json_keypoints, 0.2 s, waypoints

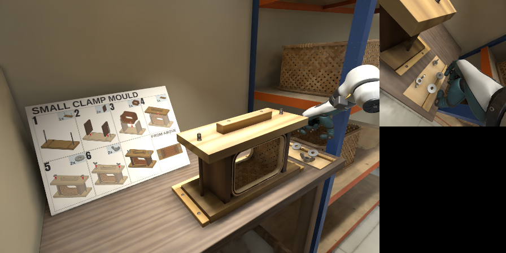R 362 -592 77, -7 -12 -99, 93 -38 -2, 27, tips 16 18 106, 16 76 108, 6 43 74, -10 40 67, -22 39 60. Base. Camera 415 145 379, 47 -81 -36, -87 -48 -6
{"arm": {"points": [369.5, -578.1, 196.2, 340.1, -583.4, 77.7, 383.1, -601.0, 76.9], "thumb": [16.0, 18.2, 106.3], "index": [16.4, 76.1, 107.6], "middle": [6.2, 43.3, 74.5], "ring": [-9.8, 40.2, 66.5], "little": [-21.5, 39.0, 59.8]}, "base": [0.0, 0.0, 0.000]}

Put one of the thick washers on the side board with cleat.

{"arm": {"points": [357.7, -582.1, 162.5, 329.6, -588.6, 43.7, 372.8, -605.9, 43.6], "thumb": [15.9, 18.4, 106.9], "index": [15.6, 76.1, 106.9], "middle": [6.2, 43.3, 73.8], "ring": [-9.9, 41.0, 66.0], "little": [-21.3, 39.0, 59.9]}}
